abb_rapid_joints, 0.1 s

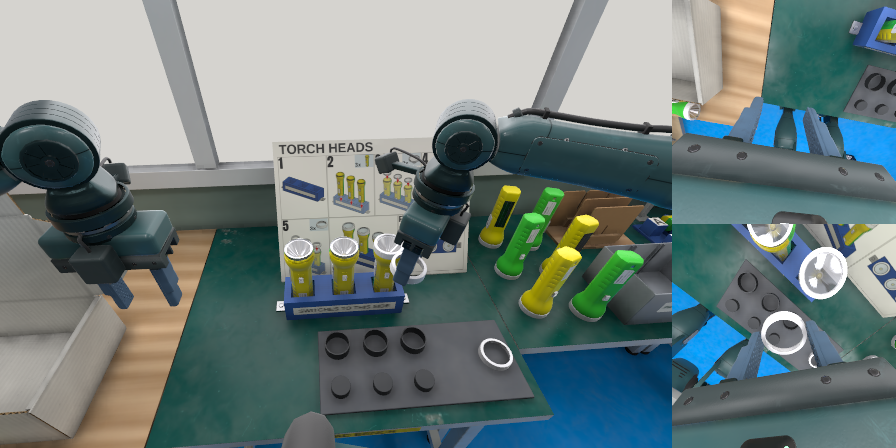R joints 91 45 -88 111 92 -85 12, 431 -140 200, 4 12 -99, 81 -58 -4, 54. L joints 96 57 -89 122 96 -94 64, 379 216 221, 0 0 -100, -1 -100 0, 52. Torso joints 413. Base. Head -4 40. Camera 114 -6 550, 76 -5 -64, -7 -100 0
T_ROB_R: MoveAbsJ [91.0,44.6,-87.8,111.1,92.4,-85.1,12.2], vmax, fine, tool0;
T_ROB_R: g_MoveTo 54.4;
T_ROB_L: MoveAbsJ [96.0,57.2,-88.8,121.6,96.3,-93.5,64.2], vmax, fine, tool0;
T_ROB_L: g_MoveTo 51.9;
Set_torso [412.9];
Set_base [0.0,0.0,0.0];
Set_head [-4.0,40.0];

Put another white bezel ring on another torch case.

T_ROB_R: MoveAbsJ [90.6,37.2,-86.3,101.7,93.5,-85.0,-2.9], vmax, fine, tool0;
T_ROB_R: g_MoveTo 48.8;
Set_base [0.0,-0.1,0.0];
Set_head [-3.9,40.1];
